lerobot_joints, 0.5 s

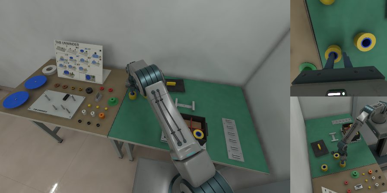R joints -37 64 -10 63 12 54 29, 625 345 844, 0 0 -100, -6 -100 0, 27. Torso joints 563. Base. Camera 0 163 1570, 64 11 -76, 17 -99 0
{"j1.pos": -36.5, "j2.pos": 64.4, "j3.pos": -10.4, "j4.pos": 62.5, "j5.pos": 11.8, "j6.pos": 53.9, "j7.pos": 28.5, "grip.pos": 24, "t1.pos": 562.7, "forward.pos": 0.0, "left.pos": 0.0, "turn_left.pos": 0.0}

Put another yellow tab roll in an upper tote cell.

{"j1.pos": -36.5, "j2.pos": 64.6, "j3.pos": -10.4, "j4.pos": 62.4, "j5.pos": 11.8, "j6.pos": 53.8, "j7.pos": 28.6, "grip.pos": 22, "t1.pos": 562.6, "forward.pos": 0.0, "left.pos": 0.0, "turn_left.pos": 0.0}
